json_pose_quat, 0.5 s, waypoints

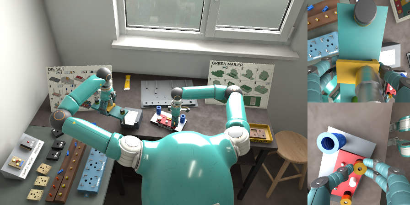R 469 -45 813, -1 0 -100, -98 18 1, 18, tips 0 -18 145, 12 17 146, -12 18 147. L 455 333 989, 0 0 -100, 84 -54 1, 65, tips 0 41 145, 12 -41 146, -12 -41 146. Base. Camera -543 214 1979, 71 -9 -69, -12 -99 1
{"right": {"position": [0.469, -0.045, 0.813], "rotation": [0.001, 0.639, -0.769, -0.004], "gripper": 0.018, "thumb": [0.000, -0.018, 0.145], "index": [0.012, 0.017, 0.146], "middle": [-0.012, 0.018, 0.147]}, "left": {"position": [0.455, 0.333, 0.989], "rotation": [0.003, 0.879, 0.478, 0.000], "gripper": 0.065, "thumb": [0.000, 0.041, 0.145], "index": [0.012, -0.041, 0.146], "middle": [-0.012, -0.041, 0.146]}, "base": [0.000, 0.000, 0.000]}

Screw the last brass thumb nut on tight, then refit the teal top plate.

{"right": {"position": [0.467, -0.046, 0.813], "rotation": [0.000, 0.136, -0.991, -0.004], "gripper": 0.002, "thumb": [0.000, -0.007, 0.140], "index": [0.012, 0.009, 0.143], "middle": [-0.012, 0.008, 0.142]}, "left": {"position": [0.454, 0.333, 0.994], "rotation": [0.003, 0.879, 0.478, 0.001], "gripper": 0.050, "thumb": [0.000, -0.005, 0.128], "index": [0.012, -0.001, 0.135], "middle": [-0.012, 0.000, 0.133]}}
